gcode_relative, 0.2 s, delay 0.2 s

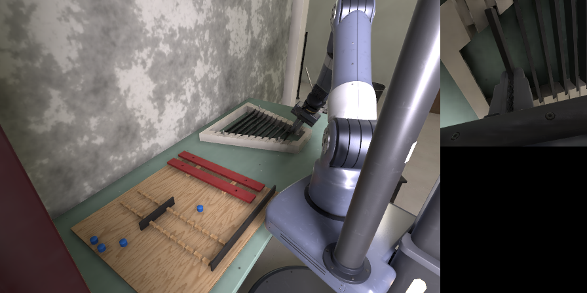R 465 -325 67, 42 9 -90, 85 29 43, 5. Base. Camera -171 535 615, 70 -49 -53, -59 -81 -3

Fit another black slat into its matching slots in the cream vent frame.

G91 G1 X2.6 Y1.3 Z-4.6 A0.0 B0.0 C0.0 S0.0
